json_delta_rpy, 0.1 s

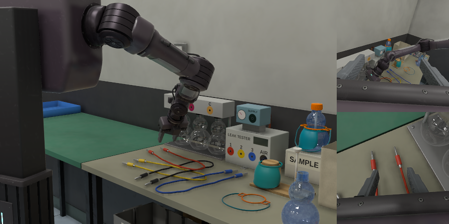R 647 -73 73, 40 48 -78, 77 -64 0, 55. L 493 159 478, 15 -99 -7, -98 -16 13, 110. Base. Camera -958 -907 522, 87 45 -18, 46 -89 0

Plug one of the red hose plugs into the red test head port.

{"right": {"position": {"x": 4.9, "y": 5.9, "z": -9.7}, "grip": 0.54}, "left": {"position": {"x": -0.4, "y": -0.4, "z": 0.2}}}
